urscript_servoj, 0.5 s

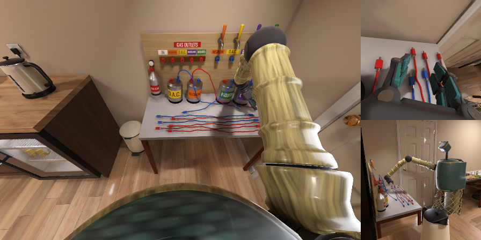R joints 115 11 -20 70 -38 -67 -63, 764 -663 110, -45 -62 -64, -86 48 15, 58. Torso joints 557. Base. Camera 130 -10 686, 69 -8 -72, -12 -99 0
servoj([2.0004, 0.1995, -0.3418, 1.2201, -0.6654, -1.1648, -1.0917])
rq_move(124)
set_torso([0.557])
set_base([0.000, 0.000, 0.0000])

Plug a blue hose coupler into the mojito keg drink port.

servoj([1.9689, 0.0843, -0.4258, 1.3768, -0.7873, -0.8917, -0.8894])
rq_move(122)
set_base([0.000, 0.000, -0.0002])
